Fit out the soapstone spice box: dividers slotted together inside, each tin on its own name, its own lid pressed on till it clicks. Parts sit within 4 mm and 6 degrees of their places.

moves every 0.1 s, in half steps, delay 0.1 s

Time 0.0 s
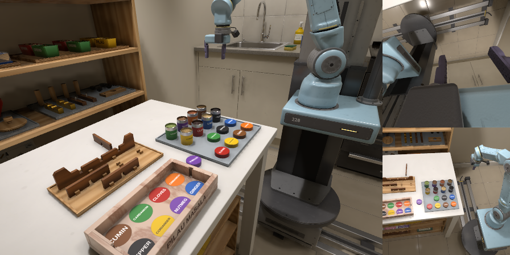C527 R535541496501600500417500556072e600445476

hold
R500496492500502500500
R501490479500506500500
R503492448500514500500
R504502410500526500500
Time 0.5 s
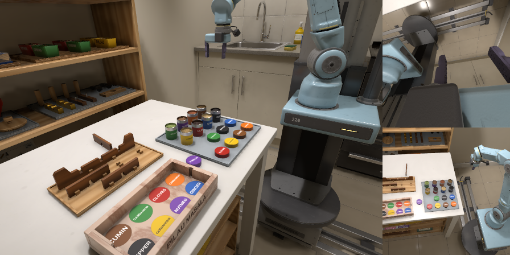C527 R535539493500600500419500559072e601445475

R503512380500534500500
R504520365500538500500
R505524363500538500500
R505526356498540500500
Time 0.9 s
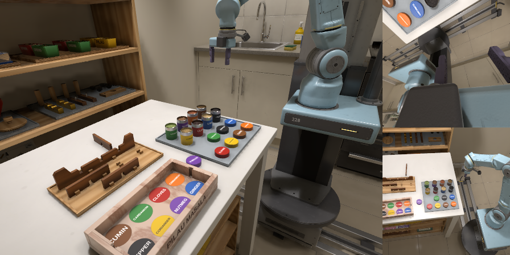C527 R536543466500600500437500578072e603444468

R506526358498540500500
R506528360500538500500
R505530363500538500500
R505530361498540500500
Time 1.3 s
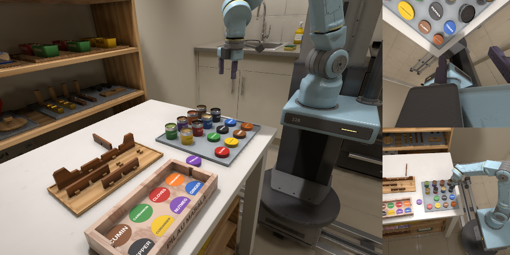C527 R538548435500600501462499592072e599446457

R506530358498540500500
R506530358498540499500
R505530361498540499500
R506530360500540500500
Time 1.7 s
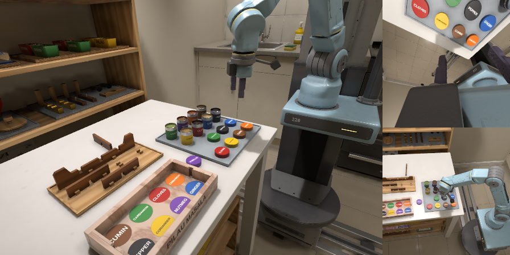C527 R539555405500600500491500600072e593452442

R507530362500540500500
R505532361498540500500
R505534361498540500500
R506532360500538500500
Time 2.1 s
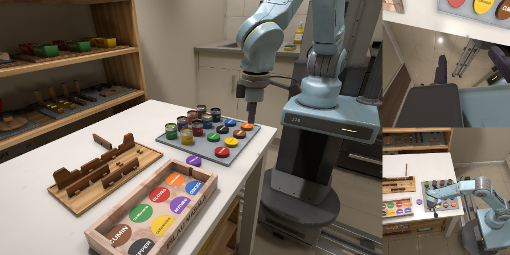C527 R540562374500600500522500598072e590462422

R504530369500536500500
R503528378498534500500
R503522403498528500500
R502516434498520500500
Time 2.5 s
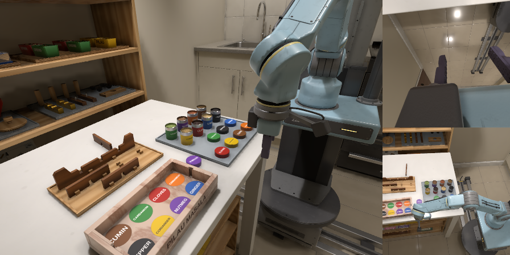C527 R542568346500600500547499589072e590477402

R500510459498512500500
R499504480500506500500
R498500492
hold
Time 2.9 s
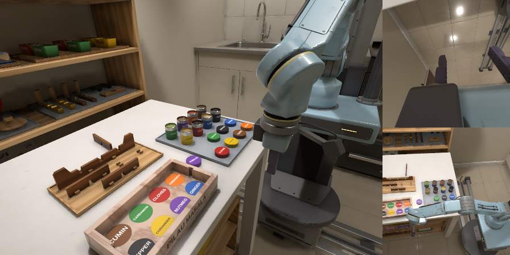C527 R542570338500600500554500584072e590485395

hold
hold
B500499500
B500492500
B500481500
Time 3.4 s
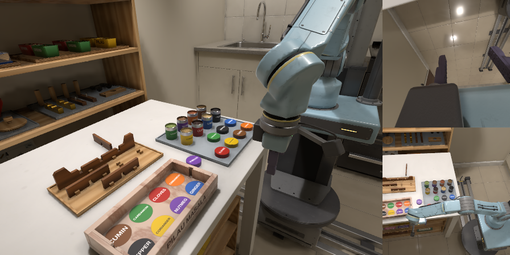C527 R542570338500600500554500584072e590485395

B500468500
B500456500
B500447500
B500442500
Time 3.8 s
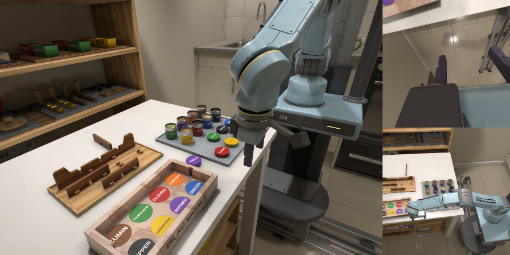C527 R529570347500600500554500584072e579485402

B500440500
B500440500
B500444500
B500450500
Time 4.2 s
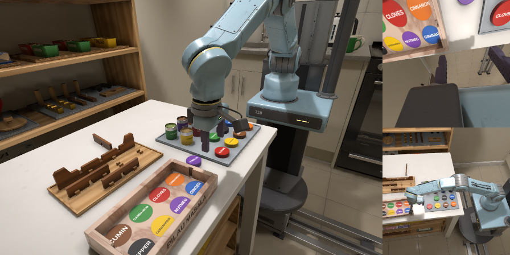C527 R507570362500600500554500584072e558485417

B500457500
B500469500
B500481500
hold
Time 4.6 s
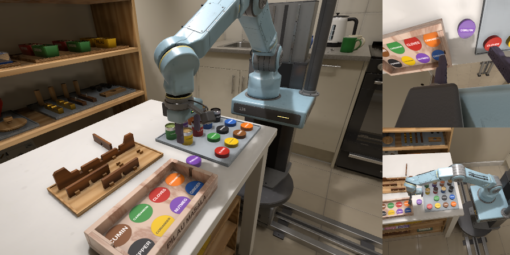C527 R494570371500600500554500584072e542485428

hold
hold
hold
hold
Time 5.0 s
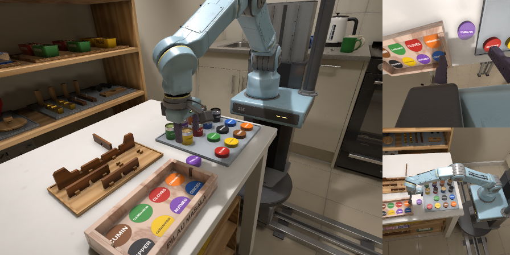C527 R493570372500600500554500584072e541485428

hold
R498492499
R495490495500500500460
R491514490500500500460
R486548485500500500460
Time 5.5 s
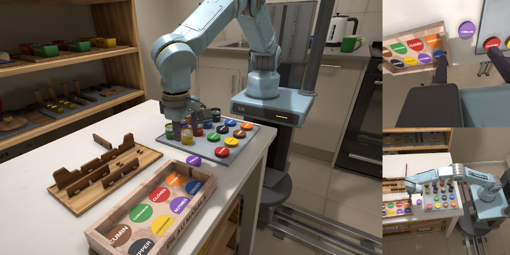C527 R492569371500600500554500584066e541485428

R484564483500500500466
R486558485
R491538490
R497518497
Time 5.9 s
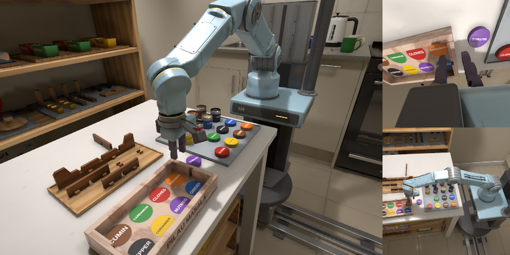C527 R489582368500600501554499584027e537495424

R498506500
hold
hold
hold
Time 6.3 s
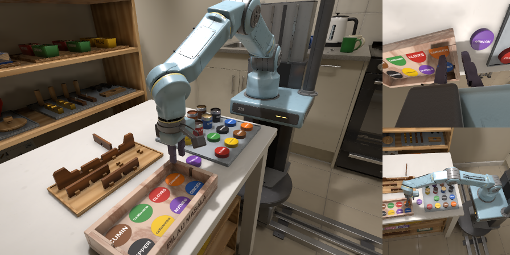C527 R489583368500600500554500584027e537497424

hold
hold
R500512502
R501526504498500500500
R501534506
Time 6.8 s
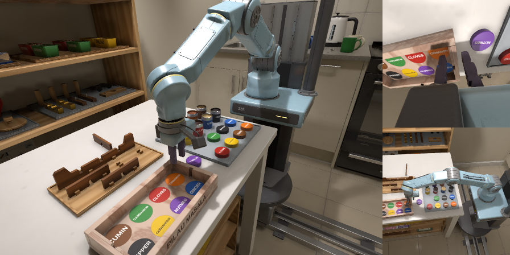C527 R489585368500600500554500584027e536497423

R501534506
R501524504
R500512502500500500473
R502504501
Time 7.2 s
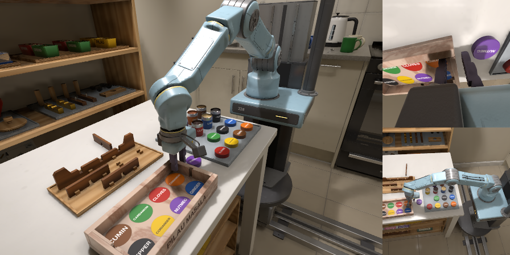C527 R489591369500600499554501584027e536499423

hold
R500500500
hold
hold
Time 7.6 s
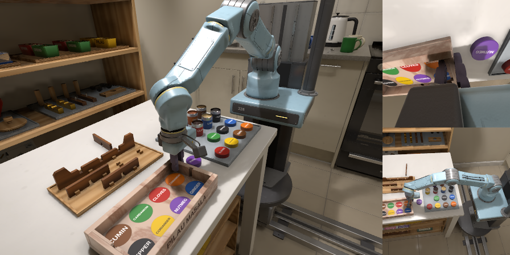C527 R490591369500600500553500585014e536499423

R501500498
R512500499498506500500
R529498501498514500500
R550498502500524500500
R564498499500530500500
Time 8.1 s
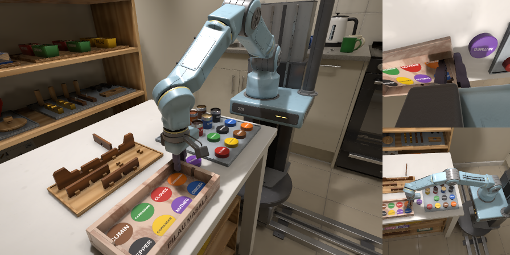C527 R492591370500600500558500582014e537498423

R567498498498530500500
R565498498500530500500
R569500497498530500500
R567500496500530500500
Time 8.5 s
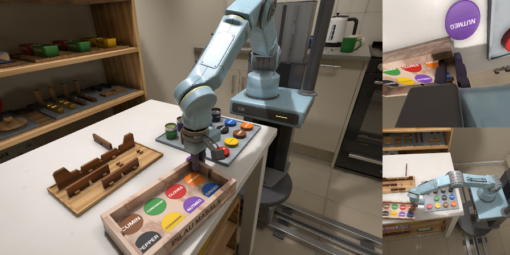C527 R505591369500600500573500568014e546493421

R565500498500528500500
R567500496500526500500
R565500496500522500500
R557500496500516500500
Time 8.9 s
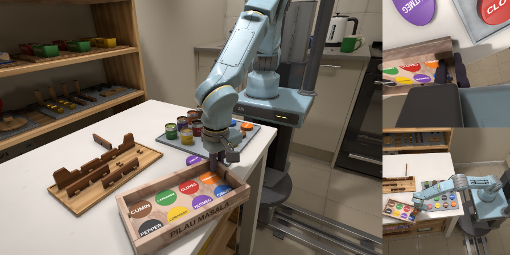C527 R517591369500600500586500551014e556489419

R541500498500508500500
R524500498
R516500498500498500500
hold
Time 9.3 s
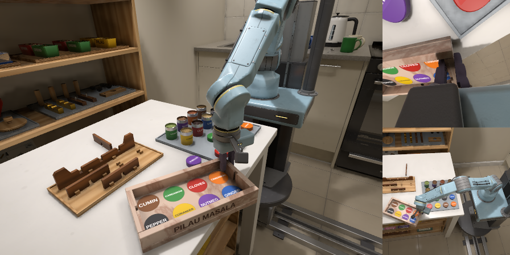C527 R523591369500600500590500544014e561488418

hold
hold
hold
R506500499500498500512
R500500498500500500500
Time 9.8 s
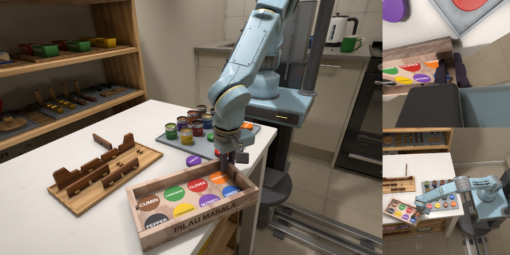C527 R523591369500600500590500544014e562488418

R498498499
R498494499
R498480499
R496466499
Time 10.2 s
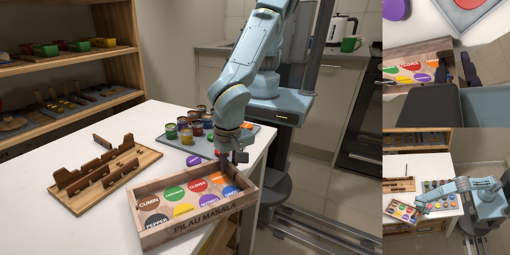C527 R523590368500600500590500544026e562488418

R484446504500490502500
R465432509503476503500
R428436516508452506500
R394452522510430508494
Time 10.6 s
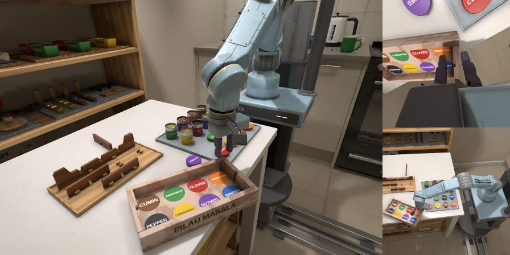C527 R517578369498600501583501555026e561483422

R374472525511418510500
R370484526509412512500
R372498524506412515500
R369504522504412516500
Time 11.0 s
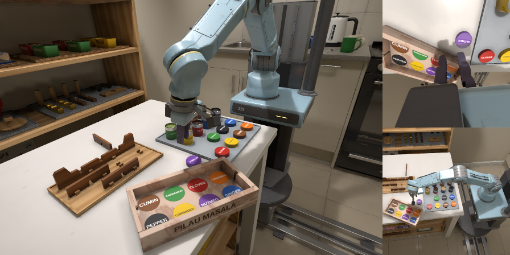C527 R490572375488599504535500594020e546484427

R368510523502412516500
R371516522498414515500
R377520520496416516500
R383522517493420514500
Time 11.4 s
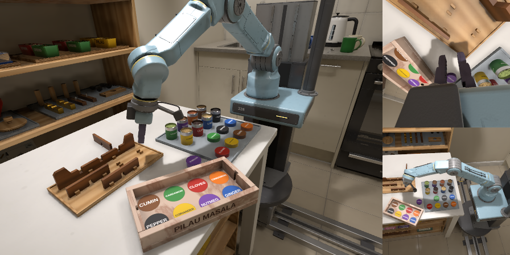C527 R462575379478597493470500596020e528490435

R390526515493424512500
R402530514492432510500
R430530509492450508500
R456524507493470504500
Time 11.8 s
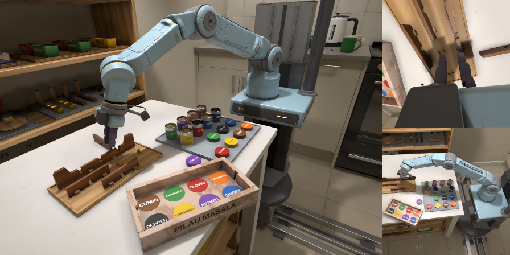C527 R439580383479595476426500567020e509502446

R482514500497486503500
R494510500498494500500
R500506498
R498502499500500500500
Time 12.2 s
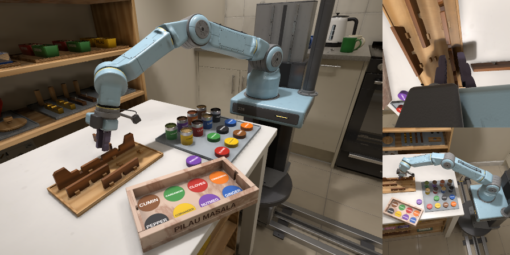C527 R435584383481594472419501559020e503509449

R500500498
hold
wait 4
R502500500
hold
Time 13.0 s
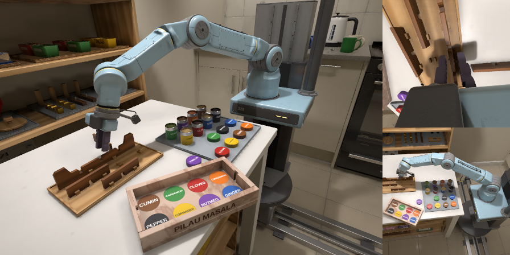C527 R435584383480594472419500559020e503510449

hold
hold
R500512500500498500500
R500526500
R500534500
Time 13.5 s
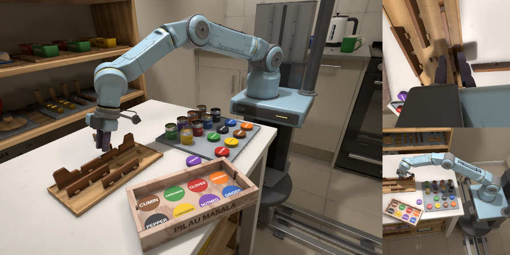C527 R436584383480594472419500558020e503510449

R499532502
R497522503
R497510503500498502480
hold
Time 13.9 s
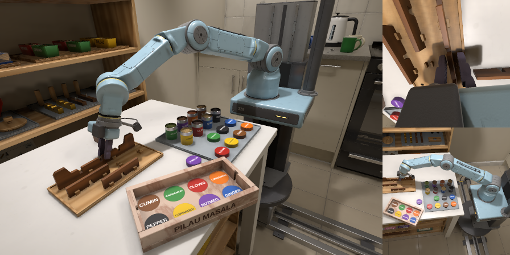C527 R435591383481594472418500558020e502514449

R500502500500500500500
hold
hold
hold
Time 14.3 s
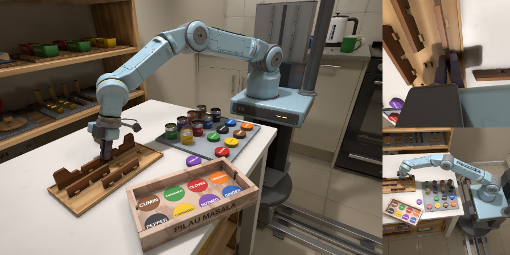C527 R435591384480594472418500557007e502514449

hold
R500498500
R500494500
R502480500
R505466497
R523454486498506500500
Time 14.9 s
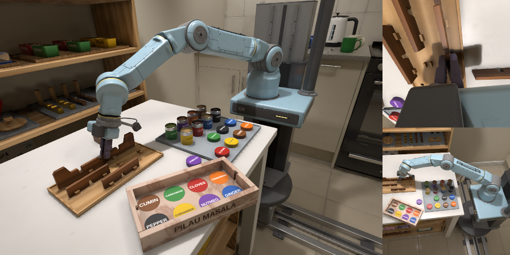C527 R435590384480594472418500557007e502513449

R549448471498512500500
R578452456500516500500e551432475
R599462444500520500500e567432463
R611474439500524500500e579442452
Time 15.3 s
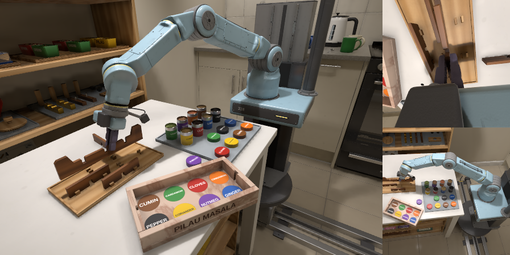C527 R443580379478594472422500562007e510501446

R612482437500524502500
R612490437500524502500
R612494437498524500500
R616498436498524500500
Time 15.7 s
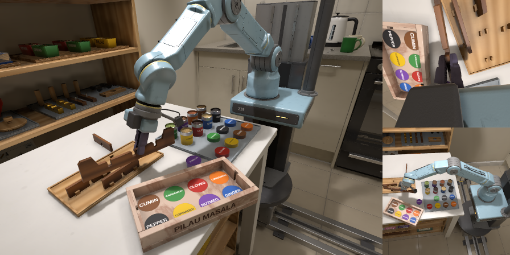C527 R470575364472593477436500577007e528490434

R614502435500524500500
R601510442500522502500
R587514452500518502500
R562516468500512500500
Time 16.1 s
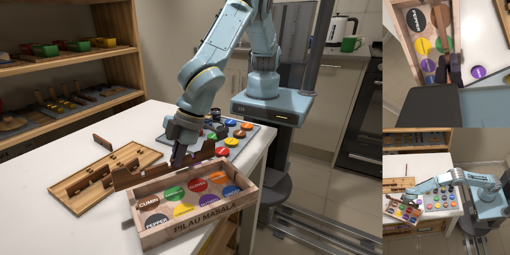C527 R494576351468593482450500587007e547490422

R536516481500508500500
R514512490
R507506494
R502504500
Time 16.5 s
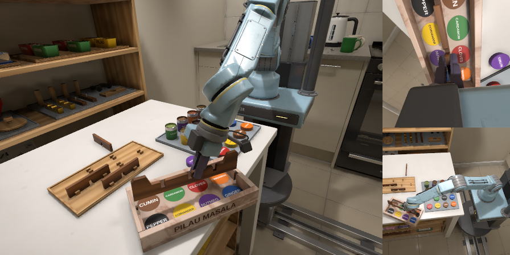C527 R503579346466593484457500590007e554493417

hold
hold
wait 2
R500504498498502500500
R501508496
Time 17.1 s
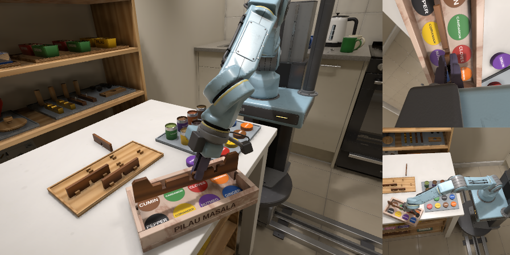C527 R503579346466593484456500590007e555493417

R501512496
R500512498
R500510502
R503508503501500498500
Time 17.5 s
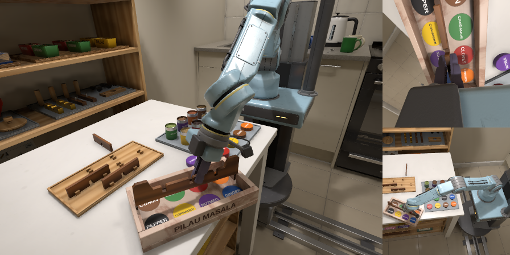C527 R503582345466593484457500590007e555494416

R504508501
R500510500501500498500
R500514498501500496500
R500520498
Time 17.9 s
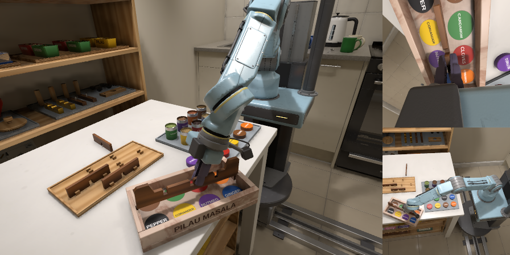C527 R504584346467593485457500590007e554495416

R500522500
R500524500
R498520500
R498516499
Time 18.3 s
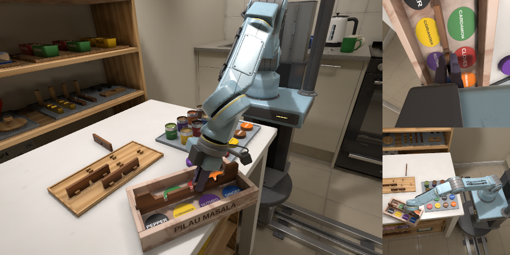C527 R504587346469594485457500590007e553498415

R500508500
R500508500
hold
hold
R500504498500500500512
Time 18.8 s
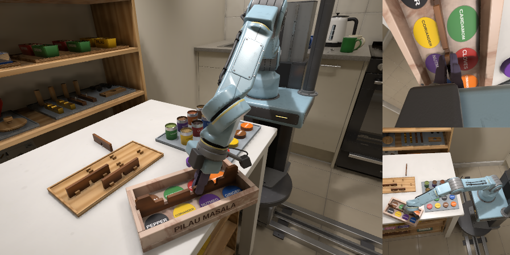C527 R503590346469594485457500590007e552499415

R500500498
R500498498
R501490498
R501476498
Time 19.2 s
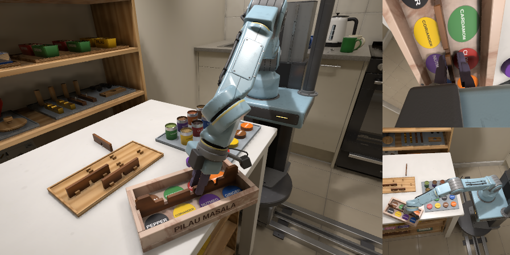C527 R503590345469594485457500590019e552499415

R498462500
R486448503498498500500
R469442508498494500500
R429454520497486505500
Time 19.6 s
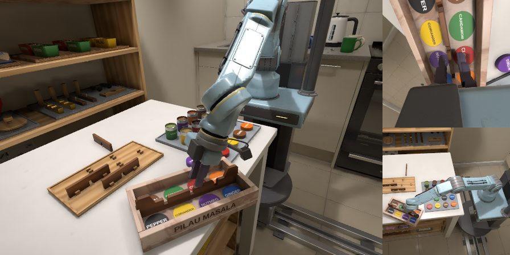C527 R503582345469594484456501590019e552495417

R394476530496478509500
R369496537494472510500
R363506538494470510500
R359516539492470510500
